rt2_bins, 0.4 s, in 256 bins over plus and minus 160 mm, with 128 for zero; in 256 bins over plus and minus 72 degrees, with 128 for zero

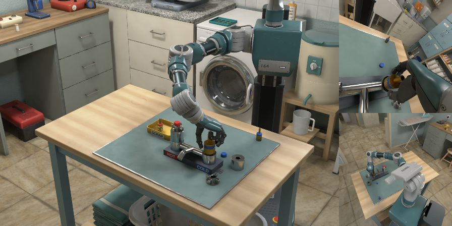R 593 -178 113, 0 0 -100, -54 84 0, 48, tips 14 16 124, 24 78 125, 6 79 126, -10 41 58, -22 40 53. Base. Camera 2014 59 1001, -85 -23 -47, -26 97 -1

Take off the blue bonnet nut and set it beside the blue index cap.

0 128 129 128 127 129 50 127 128 128 128 128 127 128 128 128 127 128 128 132 128 128 130 128 128 128
